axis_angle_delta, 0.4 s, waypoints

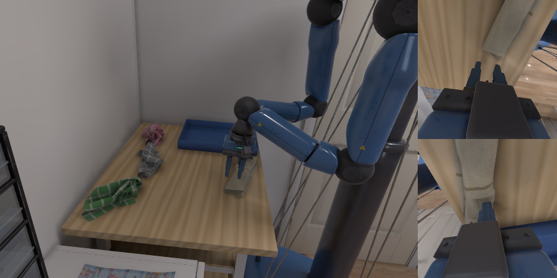R 313 -120 30, 0 0 -100, 99 -11 0, 0. L 364 68 91, 7 -1 -100, -99 11 -7, 30. Base. Camera 480 828 583, -3 -90 -44, -100 0 6

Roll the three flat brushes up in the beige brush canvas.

right position: 1.0 -0.1 -0.1
left position: 0.1 0.0 0.0
base: 0.0 0.0 0.0
